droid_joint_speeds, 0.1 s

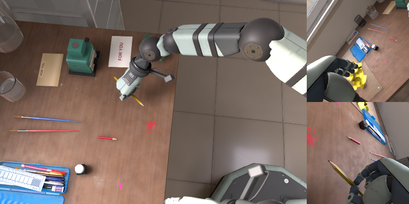R joints 105 31 8 55 -23 -32 -64, 637 -338 37, 7 -6 -100, 68 74 0, 0, tips 15 30 90, 16 45 92, 6 38 54, -9 36 48. L joints 149 4 67 112 62 -13 16, 439 -12 277, 0 0 -100, -100 0 0, 81, tips 13 10 103, 18 -89 104, 3 -89 105, -11 -90 102. Torso joints 642. Camera 506 -8 896, 6 -34 -94, -99 -12 -2

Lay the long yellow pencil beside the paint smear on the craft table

[0.36, -0.34, -0.08, 0.89, 0.19, 0.68, 0.07, 0.99, 0.000, 0.000, 0.000, 0.000, 0.000, 0.000, 0.000, 0.000, 0.000, 0.000, 0.000, 0.000, 0.00, -0.01, 0.00, -0.01, 0.00, 0.00, 0.00, 0.00, 0.000, 0.000, 0.000, 0.000, 0.000, 0.000, 0.000, 0.000, 0.000, 0.000, 0.000, 0.000, 0.000]
